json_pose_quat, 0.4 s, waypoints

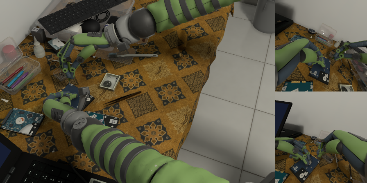R 930 12 798, 32 48 -82, 90 11 42, 0, tips 14 39 146, 22 47 143, 5 53 144. L 914 59 759, 23 -79 -57, -95 -30 4, 0, tips 15 -32 146, 20 -51 144, 1 -32 81. Camera 531 489 1453, 24 -58 -78, -92 -38 0
{"right": {"position": [0.930, 0.012, 0.798], "rotation": [0.026, -0.597, -0.744, -0.300], "gripper": 0.000, "thumb": [0.014, 0.039, 0.146], "index": [0.022, 0.047, 0.143], "middle": [0.005, 0.053, 0.144]}, "left": {"position": [0.914, 0.059, 0.759], "rotation": [0.287, 0.720, -0.517, 0.364], "gripper": 0.000, "thumb": [0.015, -0.032, 0.146], "index": [0.020, -0.051, 0.144], "middle": [0.001, -0.032, 0.081]}}

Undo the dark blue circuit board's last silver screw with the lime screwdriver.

{"right": {"position": [0.929, 0.009, 0.794], "rotation": [0.056, -0.501, -0.814, -0.289], "thumb": [0.017, 0.056, 0.143], "index": [0.020, 0.039, 0.140], "middle": [0.005, 0.038, 0.137]}, "left": {"position": [0.914, 0.059, 0.756], "rotation": [0.285, 0.720, -0.517, 0.363], "thumb": [0.012, -0.030, 0.145], "index": [0.020, -0.050, 0.144], "middle": [0.001, -0.033, 0.082]}}
